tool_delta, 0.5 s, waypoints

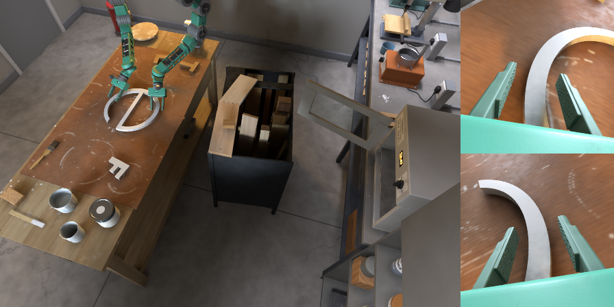R -788 1406 1333, -48 51 -71, -83 0 55, 60. L -477 1406 1235, -3 52 -86, -100 0 3, 60. Base. Camera 1428, 0 84 54, 100 0 0

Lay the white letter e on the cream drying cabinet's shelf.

R497500502500500500460 L497500502500500500460
